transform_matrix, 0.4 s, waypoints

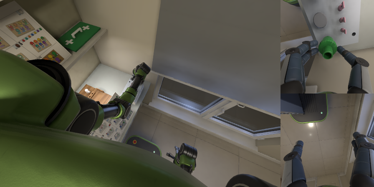R 153 -220 69, 11 0 -99, 99 0 11, 126, tips 0 -75 146, 12 74 147, -12 74 147. L 603 288 153, 0 -2 -100, 31 95 -1, 49, tips 0 34 145, 12 -32 147, -12 -31 146. Base. Head 25 62. Camera 91 27 991, 42 20 -88, 42 -91 0
right matrix: -0.004 0.994 0.107 0.153 1.000 0.004 0.000 -0.220 -0.001 0.107 -0.994 0.069; gripper: 0.126; thumb: 0.000 -0.075 0.146; index: 0.012 0.074 0.147; middle: -0.012 0.074 0.147
left matrix: -0.952 0.307 0.001 0.603 0.307 0.952 -0.016 0.288 -0.005 -0.015 -1.000 0.153; gripper: 0.049; thumb: 0.000 0.034 0.145; index: 0.012 -0.032 0.147; middle: -0.012 -0.031 0.146
base: 0.000 0.000 0.000
head: 0.436 1.082

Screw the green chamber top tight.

right matrix: -0.004 0.994 0.108 0.152 1.000 0.004 0.001 -0.219 0.000 0.108 -0.994 0.070
left matrix: -0.737 -0.676 0.001 0.604 -0.676 0.737 -0.002 0.290 0.001 -0.002 -1.000 0.155; gripper: 0.047; thumb: 0.000 0.033 0.145; index: 0.012 -0.029 0.147; middle: -0.012 -0.029 0.146
head: 0.437 1.082
